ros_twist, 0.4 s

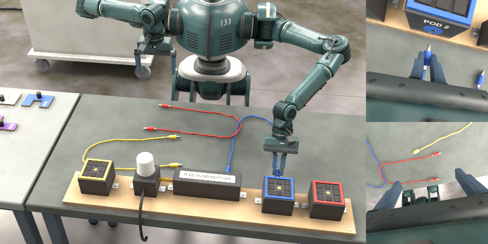R 385 -158 303, 0 0 -100, 0 -100 0, 110. L 581 281 56, 46 -2 -89, 0 -100 1, 14. Base. Camera 1657 130 1185, -75 -12 -65, -14 99 -2

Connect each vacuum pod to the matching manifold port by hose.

right_twist: {linear: {x: 0.000, y: 0.000, z: 0.000}, angular: {x: 0.00, y: 0.00, z: 0.00}}
right_gripper: {position: 0.110}
left_twist: {linear: {x: 0.037, y: 0.000, z: 0.001}, angular: {x: 0.01, y: 0.02, z: -0.02}}
left_gripper: {position: 0.000}
cmd_vel: {linear: {x: 0.000, y: 0.000}, angular: {z: 0.000}}
